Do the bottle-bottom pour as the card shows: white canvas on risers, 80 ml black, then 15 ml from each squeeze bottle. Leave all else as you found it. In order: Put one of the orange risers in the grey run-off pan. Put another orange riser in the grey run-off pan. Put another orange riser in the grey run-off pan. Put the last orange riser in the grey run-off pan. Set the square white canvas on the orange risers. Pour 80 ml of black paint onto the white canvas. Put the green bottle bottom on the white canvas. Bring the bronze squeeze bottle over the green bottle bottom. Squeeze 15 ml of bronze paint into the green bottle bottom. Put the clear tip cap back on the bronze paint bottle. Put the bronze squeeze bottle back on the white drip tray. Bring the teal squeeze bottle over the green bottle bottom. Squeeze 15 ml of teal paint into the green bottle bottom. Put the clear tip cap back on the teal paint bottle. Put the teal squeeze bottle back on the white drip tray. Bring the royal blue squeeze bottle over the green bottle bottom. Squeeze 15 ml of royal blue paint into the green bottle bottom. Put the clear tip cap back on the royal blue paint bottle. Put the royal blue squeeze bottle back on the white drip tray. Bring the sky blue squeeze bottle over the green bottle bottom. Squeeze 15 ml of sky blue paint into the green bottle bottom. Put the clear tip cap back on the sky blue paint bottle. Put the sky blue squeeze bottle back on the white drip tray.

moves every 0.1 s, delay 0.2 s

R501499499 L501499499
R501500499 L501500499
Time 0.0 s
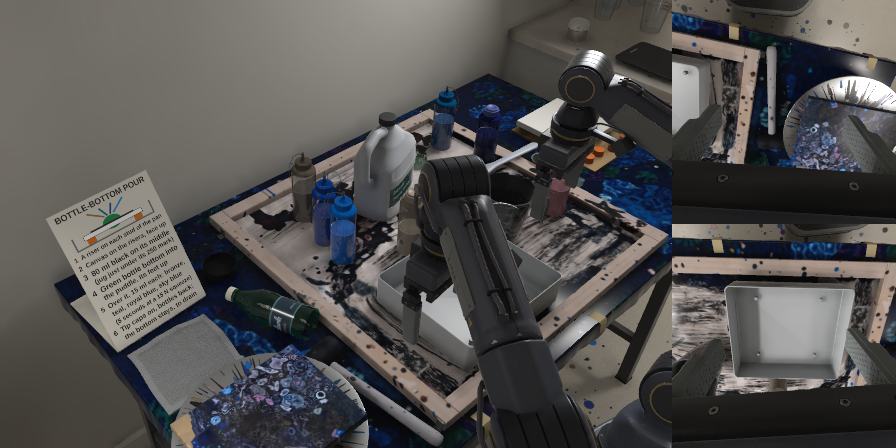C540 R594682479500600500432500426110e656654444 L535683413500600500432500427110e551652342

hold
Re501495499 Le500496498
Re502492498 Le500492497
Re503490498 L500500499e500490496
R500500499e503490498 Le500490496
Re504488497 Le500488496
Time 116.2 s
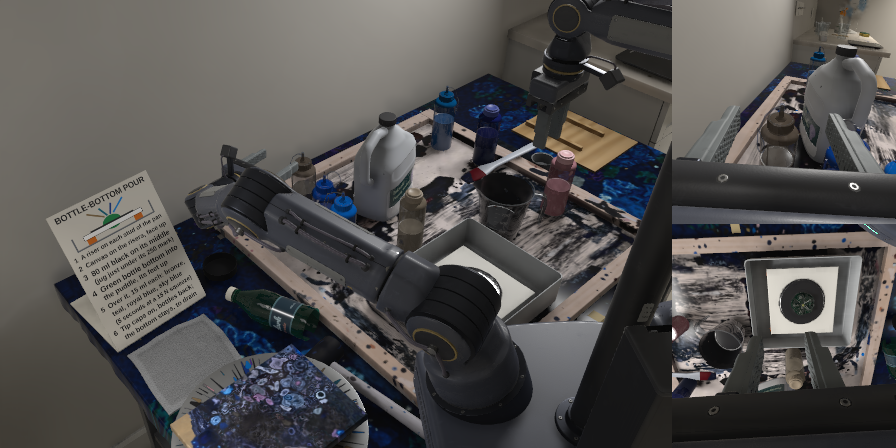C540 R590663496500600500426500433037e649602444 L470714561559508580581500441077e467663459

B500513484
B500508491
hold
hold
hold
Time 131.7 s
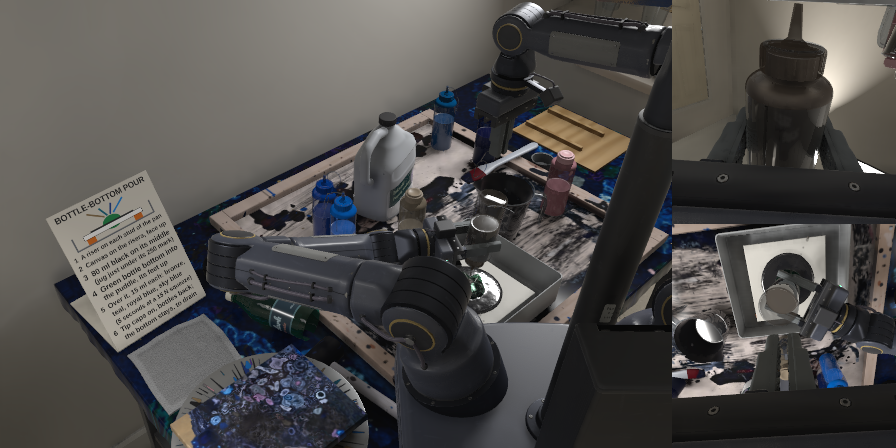C540 R572673502500600500423500436006e633605452 L579723503598500519481500598054e458695455

hold
hold
hold
hold
hold
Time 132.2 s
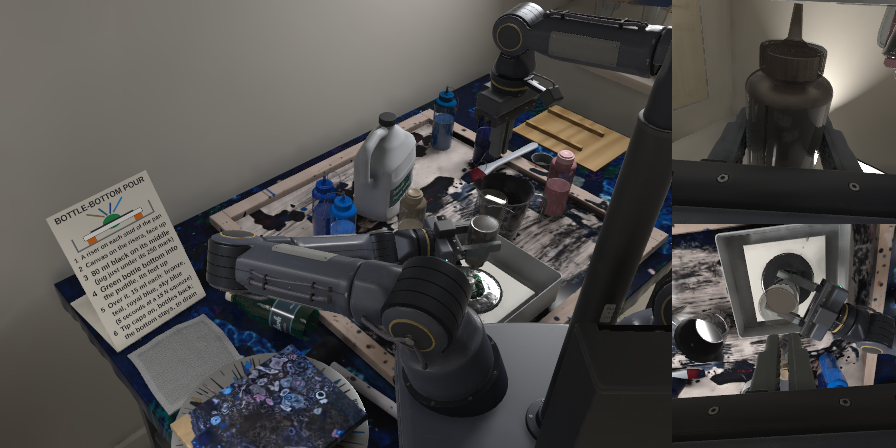C540 R572673502500600500423500436006e633605452 L579723503598500519481500598054e458695456

hold
hold
hold
hold
hold
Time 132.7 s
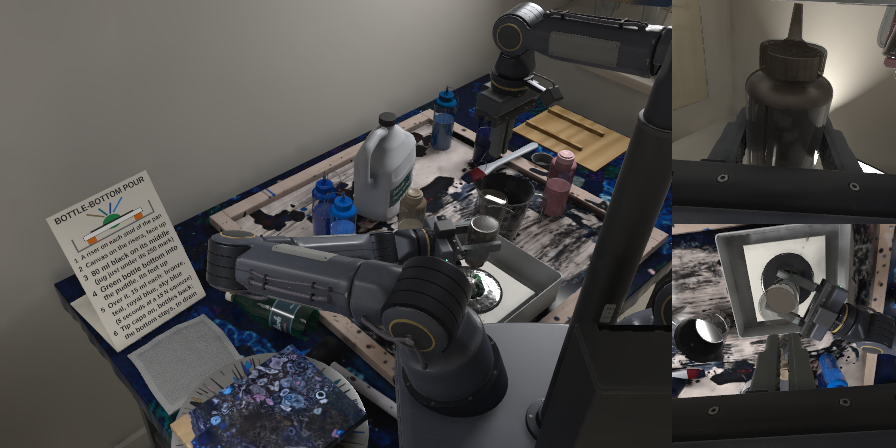C540 R572673502500600500423500436006e633605452 L579723503598500519481500598054e458695456

hold
hold
hold
hold
hold
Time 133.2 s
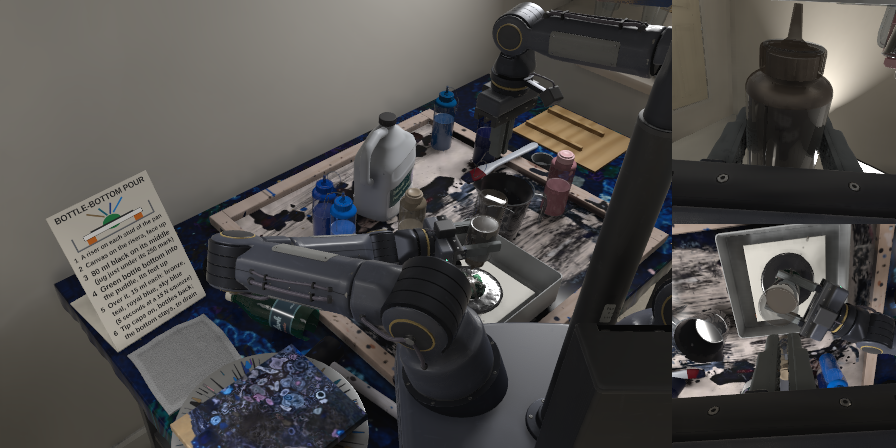C540 R572673502500600500423500436006e633605452 L579723503598500519481500598054e458695456

hold
hold
hold
hold
hold
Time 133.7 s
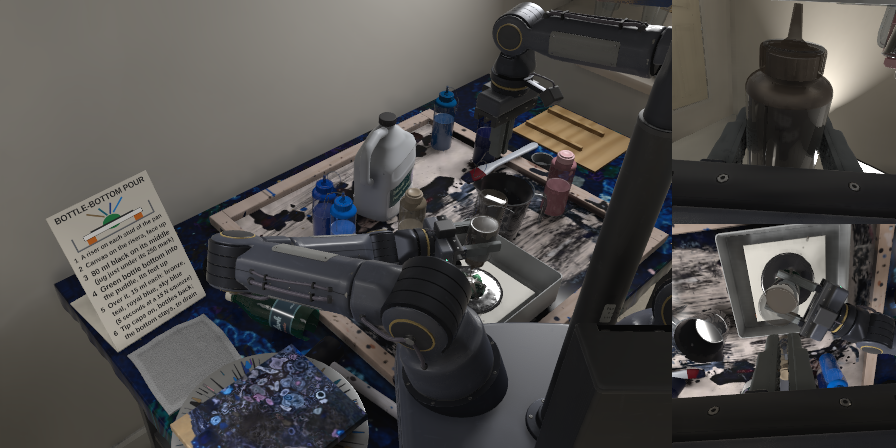C540 R572673502500600500423500436006e633605452 L579723503598500519481500598054e458695456

hold
hold
hold
hold
hold
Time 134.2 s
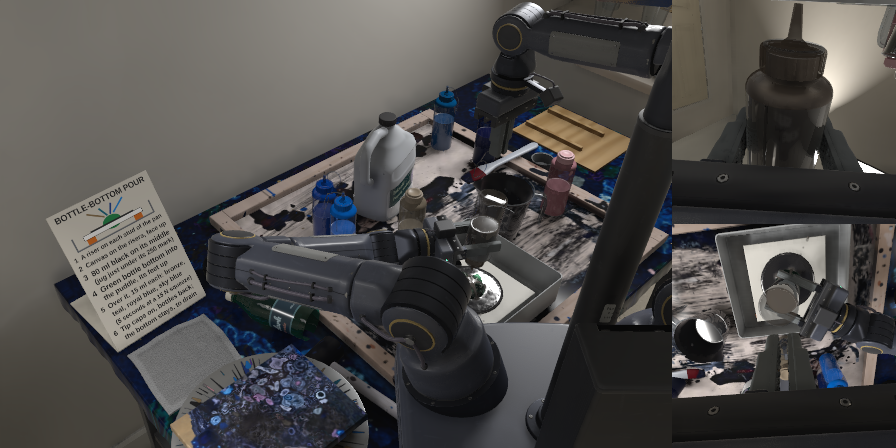C540 R572673502500600500423500436006e633605452 L579723503598500519481500598054e458695456

hold
hold
hold
hold
hold
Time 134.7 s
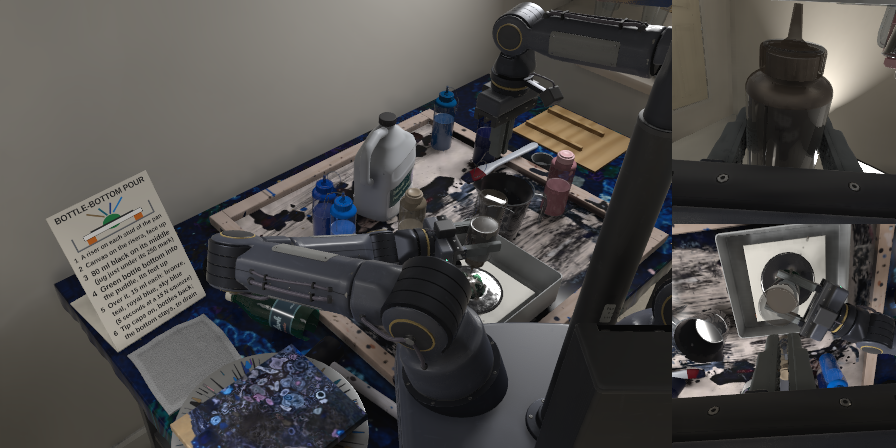C540 R572673502500600500423500436006e633605452 L579723503598500519481500598054e458695456

hold
hold
hold
hold
hold
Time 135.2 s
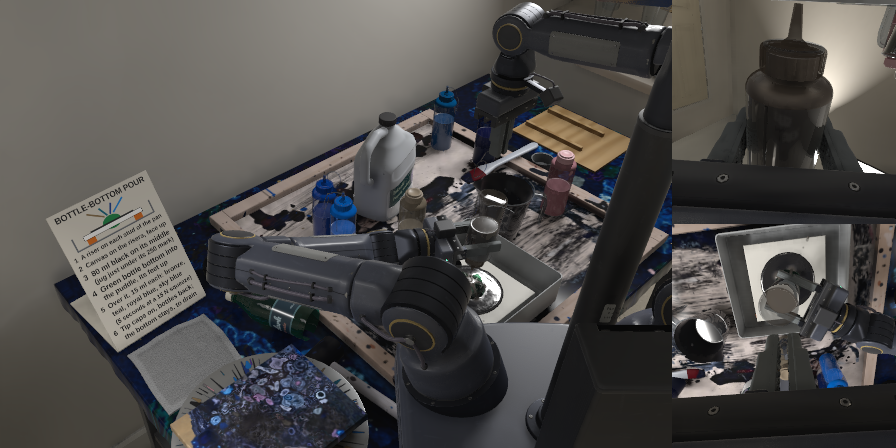C540 R572673502500600500423500436006e633605452 L579723503598500519481500598054e458695456

hold
hold
hold
hold
hold
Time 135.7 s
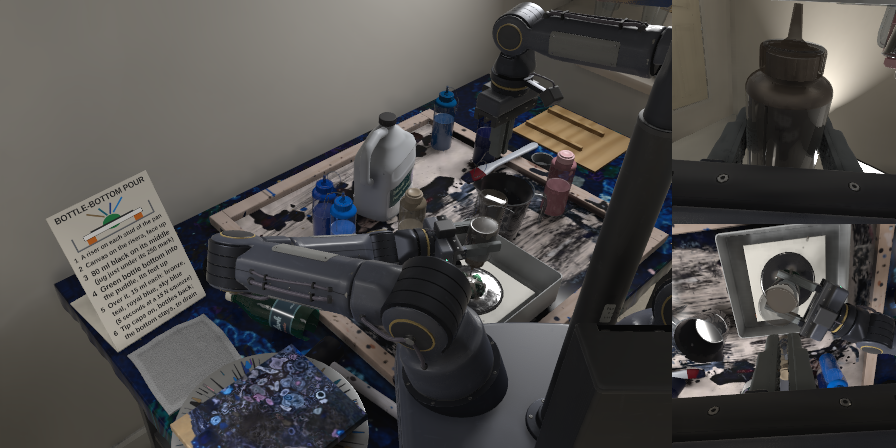C540 R572673502500600500423500436006e633605452 L579723503598500519481500598054e458695456

hold
hold
hold
hold
hold
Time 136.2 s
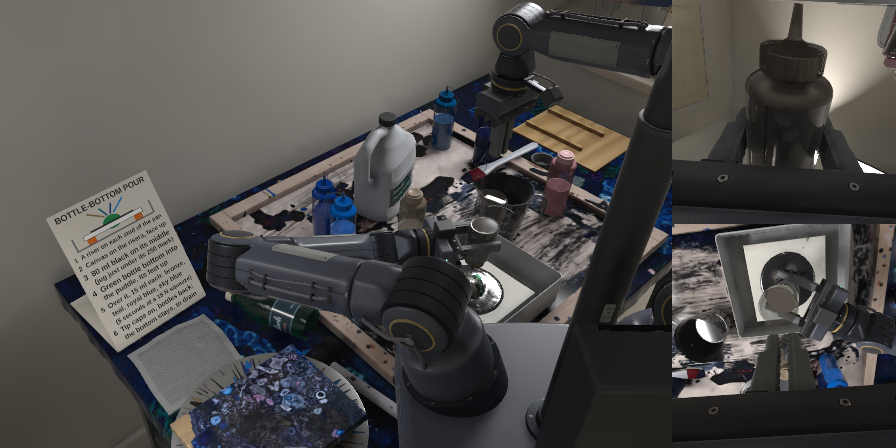C540 R572673502500600500423500436006e633605452 L579723503598500519481500598054e458695456

hold
hold
hold
L501499499500500500508
hold
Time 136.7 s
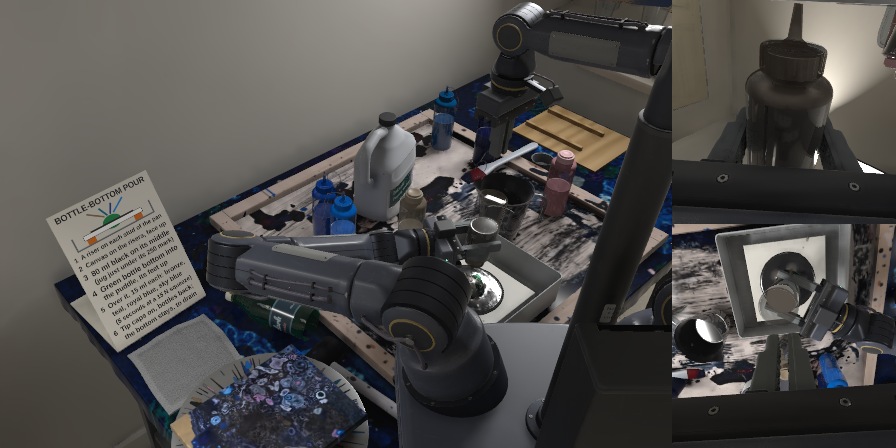C540 R572673502500600500423500436006e633605452 L579723503598500519481500598054e458695456

hold
L501499499497500500500
L501499499479500496500
L501499499460500492500e504479513
L501499499451500490508
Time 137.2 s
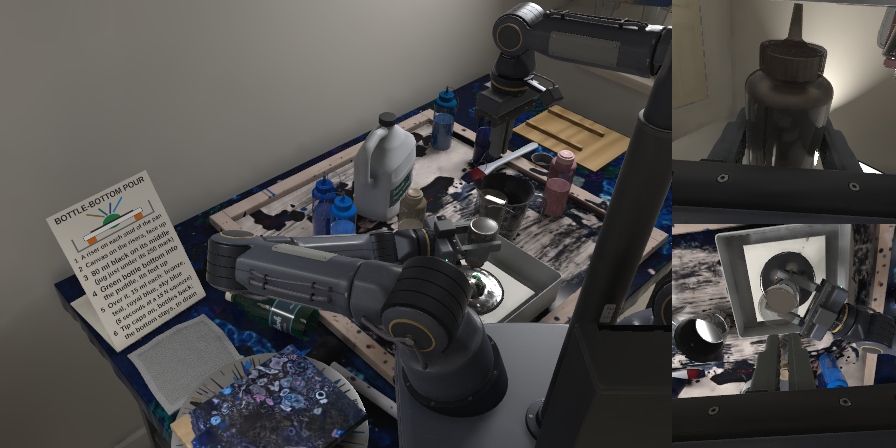C540 R572673502500600500423500436006e633605452 L578723503598500519481507598055e458693456

L501498499449500490500
L501498499449500490500
L501499499449500490500
L501499499449500490500
L501499499450500490500
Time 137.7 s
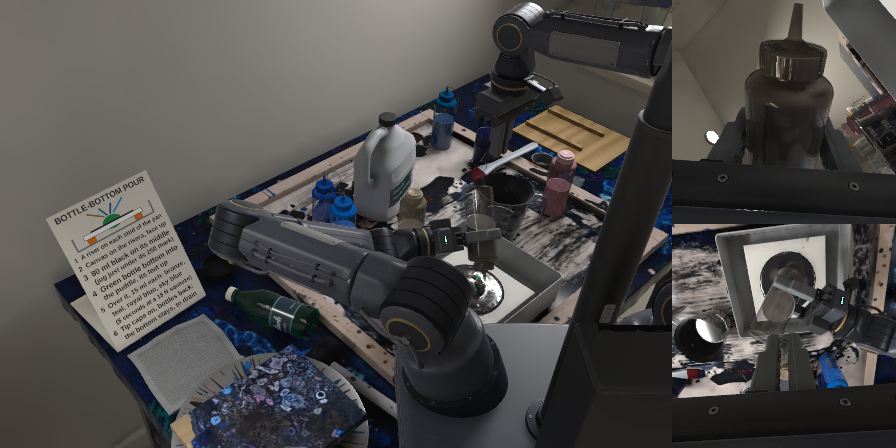C540 R572672502500600500423500436006e633606452 L578723503598500519491590543055e461680464

L501499499448500490500
L501499499449500490500
L501499499450500490500
L501499499450500490500
L501498499449499490500
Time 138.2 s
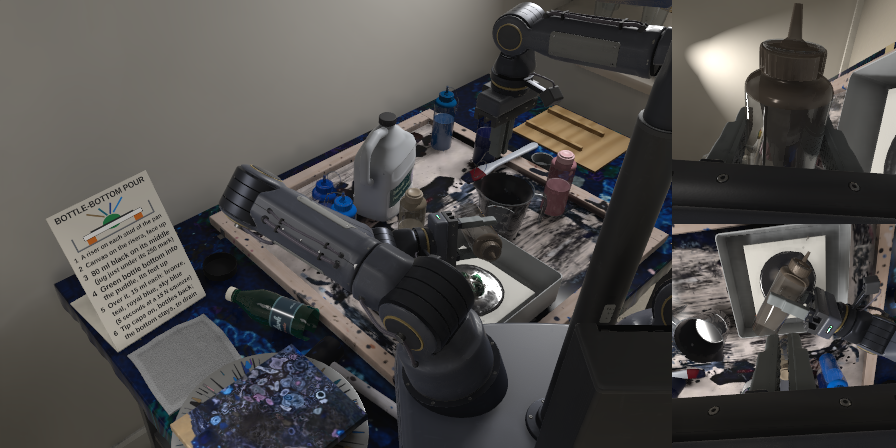C540 R572673502500600500423500436006e633606452 L578723503598500519507592461055e467669471

L501498499448499490500
L501499499449500489500
L501499499454500490500
L501499499471500494500
L501499499490500498500
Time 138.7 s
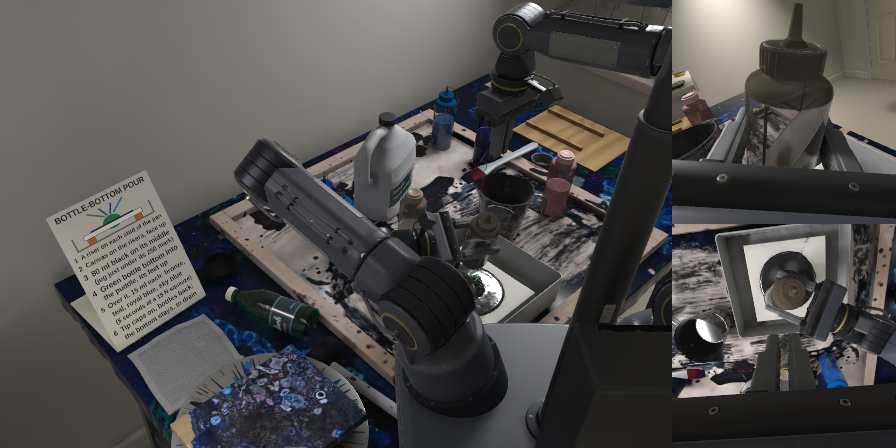C540 R572673502500600500423500436006e633606452 L578723503598500519519517403055e474662476

L501499499
hold
R501502499500500500504 L501499499500500501504
R501518499 L501500499499500505500
R501534499 L501501499498500509500
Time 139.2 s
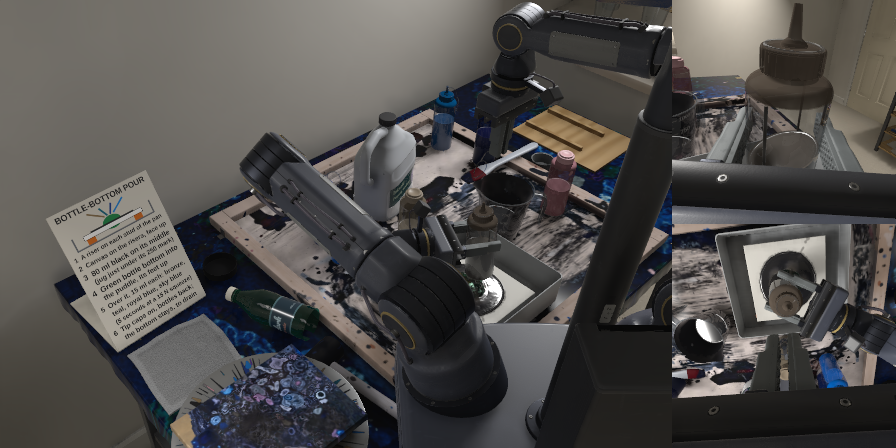C540 R572673502500600500423500436006e633606452 L578723503598500519519500402055e474662476

R502542499
R501539499 L500500499500500502500
R501525499 L500500499500500500504
R501507499 L501499499
hold
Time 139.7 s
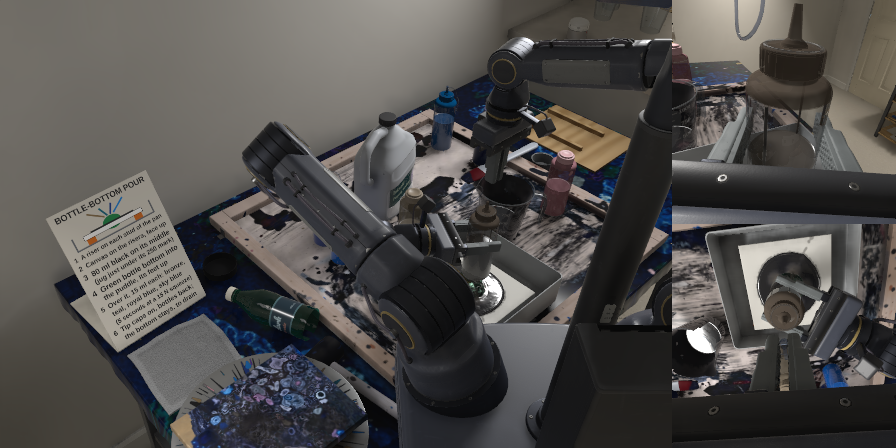C540 R572691502501600500423500436007e631608456 L578723503598509519519500402054e476657476

hold
hold
hold
hold
hold
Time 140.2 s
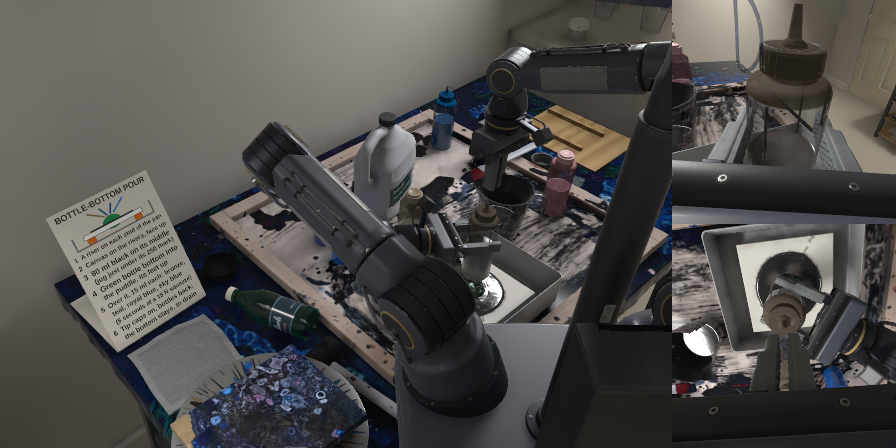C540 R572691502500600500423500436007e631608456 L579723503598508519519500402054e476657476

hold
hold
R500510499500500500490
R500520499
R501519499
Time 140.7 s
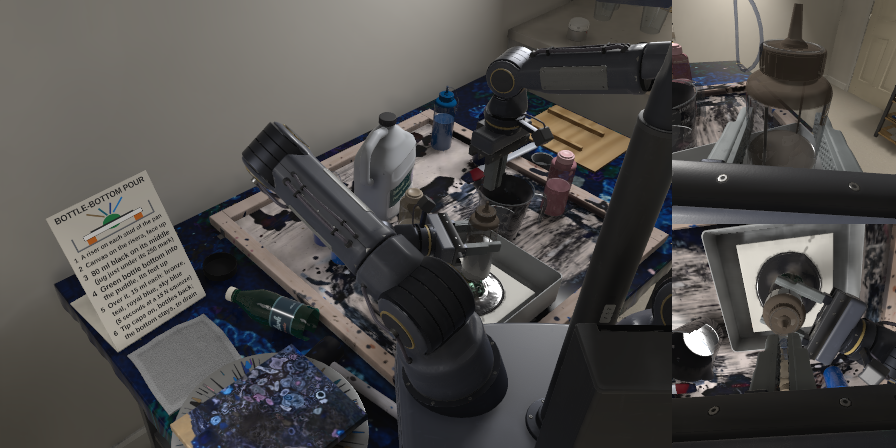C540 R572693502500600500423500436007e631608457 L579723503598508519519500402054e476657476

R501510499
R501507499
R501506499
R501505499
R501505499
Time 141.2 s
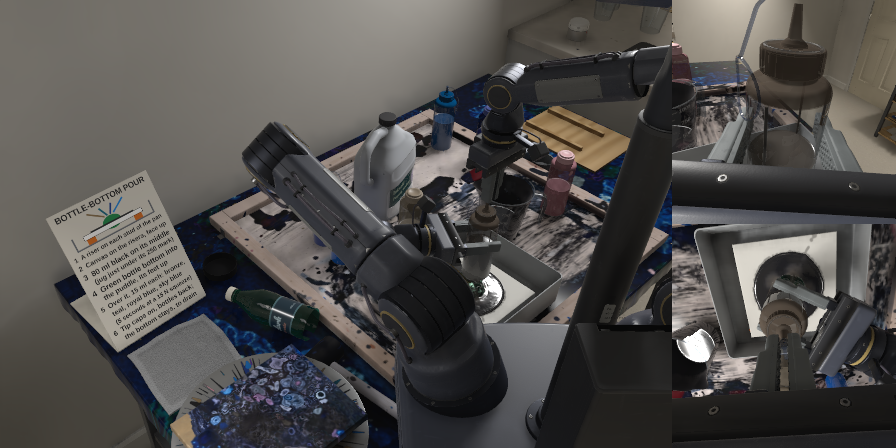C540 R572700502500600500423500436006e629609459 L579723503598508519519500402054e476657476

R501505499
R501506499
R501507499
R501508498
R501508498 L501495498501500500500
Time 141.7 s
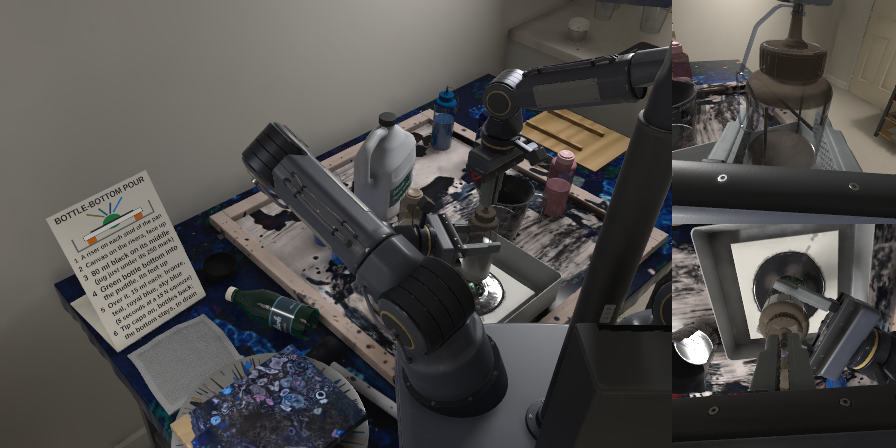C540 R572702502500600500423500436006e629610460 L578724503598509519519499402054e476657476

hold
R502503498
R502499499
R501497499
R501496499
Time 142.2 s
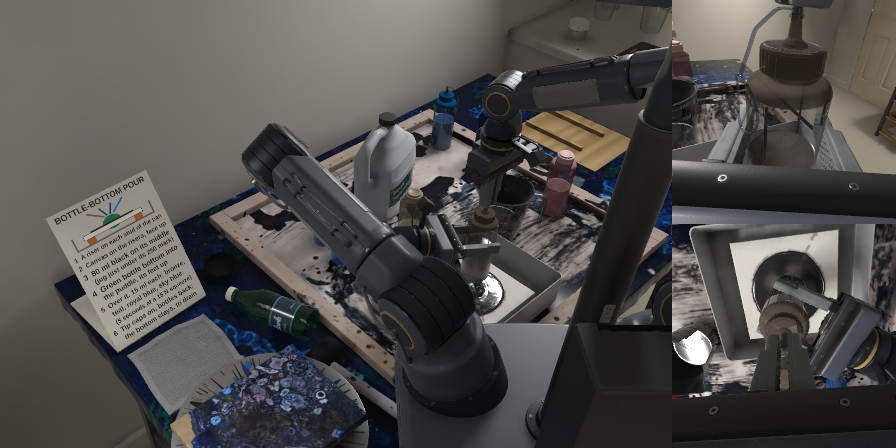C540 R572701502500600500423500436006e629609459 L578724503598509519519500402054e476657476

R501497499
hold
hold
R501498499500500500540
R501498499500500500540
